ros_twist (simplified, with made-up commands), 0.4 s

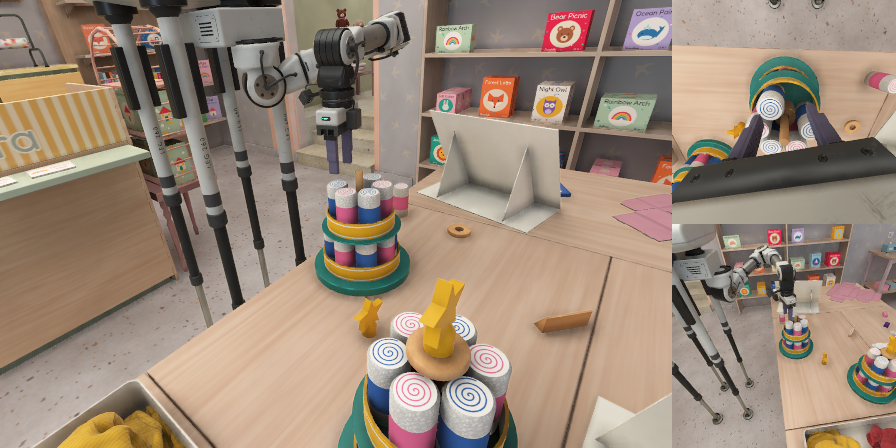R 555 -79 1017, 0 0 -100, -26 97 0, 60. Base. Camera 1027 -643 1274, -58 66 -49, 77 63 -6

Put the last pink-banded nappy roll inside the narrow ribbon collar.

twist: {linear: {x: -0.033, y: 0.199, z: 0.010}, angular: {x: 0.00, y: -0.01, z: 0.68}}
gripper: {position: 0.066}
cmd_vel: {linear: {x: 0.000, y: 0.000}, angular: {z: 0.000}}
